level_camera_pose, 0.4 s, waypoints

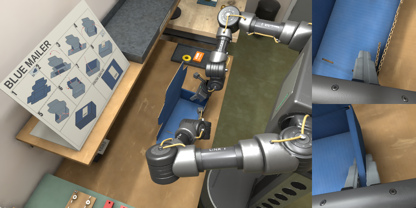R 206 1032 807, -43 88 20, 43 0 90, 9. L 172 1019 601, -8 84 54, 91 28 -30, 0. Base. Camera 1073, 0 80 59, 100 0 0
R552758452457588520543500590009 L543755400492584554591528470000 B500500500

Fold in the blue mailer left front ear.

R552758452458588520544501590000 L527755396493579561596523481000
